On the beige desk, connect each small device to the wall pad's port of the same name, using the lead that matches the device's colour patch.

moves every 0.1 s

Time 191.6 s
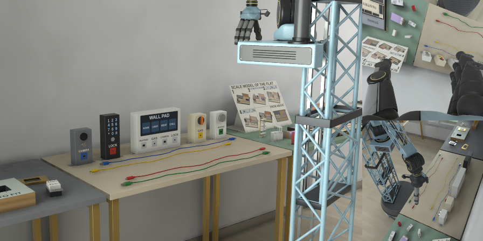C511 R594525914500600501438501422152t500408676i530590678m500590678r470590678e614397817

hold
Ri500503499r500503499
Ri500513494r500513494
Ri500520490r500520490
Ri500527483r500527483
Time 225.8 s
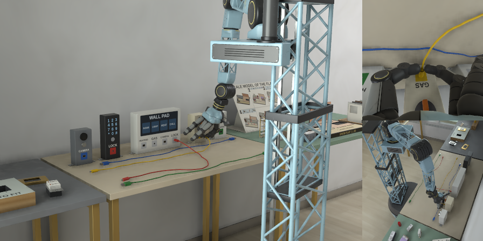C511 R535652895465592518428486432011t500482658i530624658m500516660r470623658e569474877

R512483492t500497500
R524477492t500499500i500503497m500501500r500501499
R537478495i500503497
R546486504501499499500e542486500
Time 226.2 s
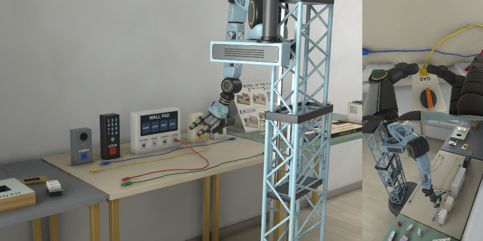C511 R545644892465592519428486432017t500479658i530622659m500519660r470624657e576465876

R548495513e548495501
R545501524501499499500e551503501
R540503532501499499500i500504496e554506499
R533506538e555513498
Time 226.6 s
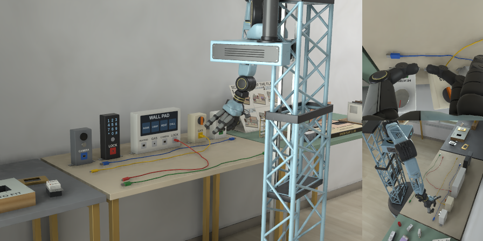C511 R564643901467592520429489431017t500479658i530622659m500519660r470625657e597465876

R527509540501500499500e557518496
R520512532e546521496
R513513520501500499500e529519497
R505508509e509512500
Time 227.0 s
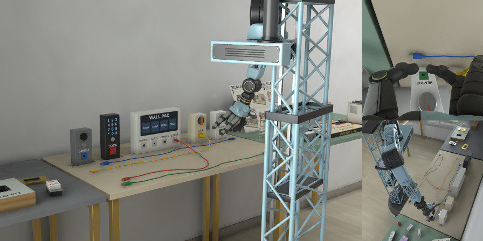C511 R574648914468593520429491430017t500479658i530622659m500519660r470625657e618474875

hold
hold
R500500500
hold
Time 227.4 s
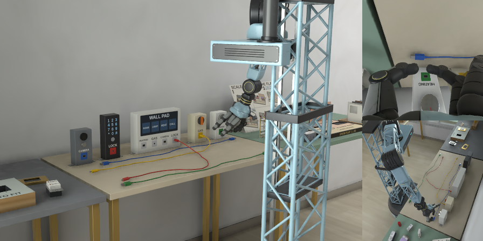C511 R574649915468593521429491430017t500479658i530622659m500519660r470625657e618474875

R499501501t500502500i500503498m500498500
R494506506t500505500m500495500
R489512513t500505500
R488514517t500502499i500500499m500496498r500499501
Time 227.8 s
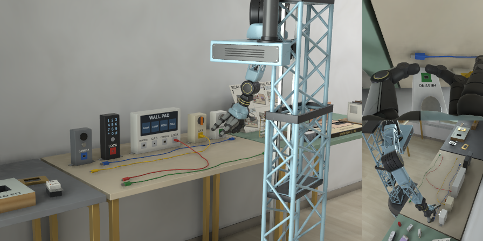C511 R571651918468593521429491430009t500482658i530624657m500515660r470625657e619478875

R490513515t500509495i500495504m500486492r500495504
R494515509t500501500i500501499m500499500r500501500
R497518502t500504498i500499501m500494498r500499502
R501513498t500498502i500503498m500506504r500502498
